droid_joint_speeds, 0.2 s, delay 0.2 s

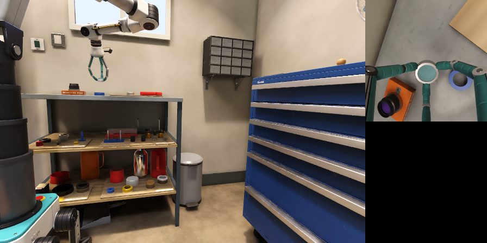R joints 80 58 -95 129 53 -77 -103, 572 -205 963, 42 0 -91, -91 2 -42, 40, tips 0 -24 199, 23 14 199, -24 14 199. Torso joints 408. Base. Camera -746 -520 849, 98 -18 -13, -18 -98 3

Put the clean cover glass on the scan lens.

[0.17, -0.66, 0.11, -0.61, 0.63, -0.14, -0.08, 0.86, 0.000, 0.000, 0.000, 0.000, 0.000, 0.000, 0.000, 0.000, 0.000, 0.000, 0.000, 0.000, 0.00]
